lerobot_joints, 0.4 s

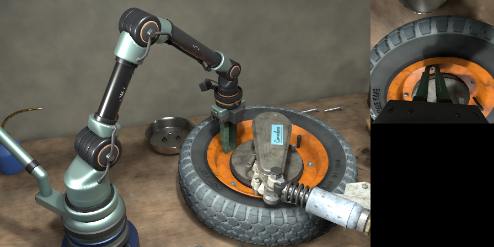R joints 14 26 107 46 95, 400 -99 92, 0 0 -100, 95 -32 0, 12. Camera -546 -686 971, 64 49 -58, 58 -82 -6
{"j1.pos": 13.8, "j2.pos": 26.4, "j3.pos": 107.1, "j4.pos": 46.4, "j5.pos": 94.5, "grip.pos": 15}

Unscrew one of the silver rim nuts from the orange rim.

{"j1.pos": 13.7, "j2.pos": 26.7, "j3.pos": 106.7, "j4.pos": 46.6, "j5.pos": 54.3, "grip.pos": 9}
